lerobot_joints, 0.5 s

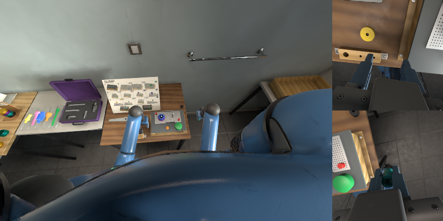R joints 23 -15 126 3 -97 -12, 366 -322 163, 24 -4 -97, -16 -99 0, 21. L joints -21 0 104 0 -104 9, 409 86 120, 0 0 -100, -21 -98 0, 56. Torso joints 799. Base. Camera 92 -15 905, 45 -10 -88, -22 -98 0
{"right_j1.pos": 22.7, "right_j2.pos": -15.1, "right_j3.pos": 125.7, "right_j4.pos": 3.3, "right_j5.pos": -96.6, "right_j6.pos": -12.4, "right_grip.pos": 22, "left_j1.pos": -21.4, "left_j2.pos": -0.1, "left_j3.pos": 104.5, "left_j4.pos": 0.1, "left_j5.pos": -104.4, "left_j6.pos": 9.4, "left_grip.pos": 60, "t1.pos": 798.5, "forward.pos": 0.0, "left.pos": 0.0, "turn_left.pos": 0.0}

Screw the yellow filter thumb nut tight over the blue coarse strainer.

{"right_j1.pos": 22.7, "right_j2.pos": -15.2, "right_j3.pos": 125.7, "right_j4.pos": 3.3, "right_j5.pos": -96.6, "right_j6.pos": -12.5, "right_grip.pos": 0, "left_j1.pos": -11.5, "left_j2.pos": 1.8, "left_j3.pos": 93.3, "left_j4.pos": 0.0, "left_j5.pos": -95.3, "left_j6.pos": 31.1, "left_grip.pos": 60, "t1.pos": 798.6, "forward.pos": -0.1, "left.pos": -0.1, "turn_left.pos": 0.0}
